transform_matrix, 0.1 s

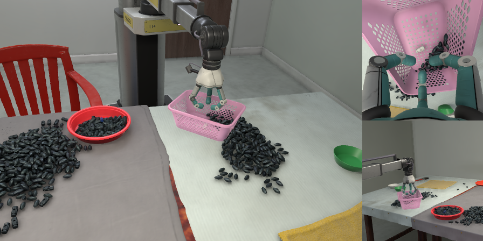R 839 -96 85, 0 1 -100, 8 100 1, 29, tips 0 -23 133, 19 11 132, -20 11 133. Camera 1637 -589 613, -76 38 -53, 42 91 5
matrix: -0.997 0.083 0.004 0.839 0.083 0.997 0.005 -0.096 -0.004 0.006 -1.000 0.085; gripper: 0.029; thumb: 0.000 -0.023 0.133; index: 0.019 0.011 0.132; middle: -0.020 0.011 0.133

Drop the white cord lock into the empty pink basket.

matrix: -0.997 0.083 0.004 0.839 0.083 0.997 0.006 -0.096 -0.004 0.006 -1.000 0.112; gripper: 0.030; thumb: 0.000 -0.022 0.133; index: 0.019 0.012 0.132; middle: -0.020 0.012 0.133
